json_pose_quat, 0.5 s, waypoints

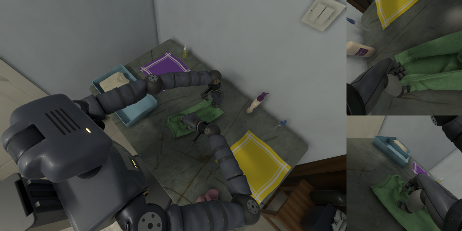R 456 22 44, -1 26 -97, -3 97 26, 17, tips 15 25 124, 15 70 125, 6 43 74, -10 40 66, -21 39 59. L 678 36 35, -1 38 -92, -22 90 38, 30, tips 15 -24 124, 21 -69 125, 4 -69 125, -12 -69 122, -27 -71 109. Base. Camera 190 -210 876, 27 35 -90, 76 -65 -2
{"right": {"position": [0.456, 0.022, 0.044], "rotation": [0.004, 0.017, -0.991, -0.130], "gripper": 0.017, "thumb": [0.015, 0.025, 0.124], "index": [0.015, 0.070, 0.125], "middle": [0.006, 0.043, 0.074], "ring": [-0.010, 0.040, 0.066], "little": [-0.021, 0.039, 0.059]}, "left": {"position": [0.678, 0.036, 0.035], "rotation": [0.016, -0.110, 0.974, 0.196], "gripper": 0.030, "thumb": [0.015, -0.024, 0.124], "index": [0.021, -0.069, 0.125], "middle": [0.004, -0.069, 0.125], "ring": [-0.012, -0.069, 0.122], "little": [-0.027, -0.071, 0.109]}, "base": [0.000, 0.000, 0.000]}

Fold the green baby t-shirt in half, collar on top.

{"right": {"position": [0.459, 0.008, 0.070], "rotation": [-0.004, -0.038, -0.993, -0.107], "thumb": [0.015, 0.024, 0.125], "index": [0.015, 0.069, 0.126], "middle": [0.006, 0.043, 0.075]}, "left": {"position": [0.678, 0.029, 0.056], "rotation": [0.000, -0.167, 0.980, 0.112]}}
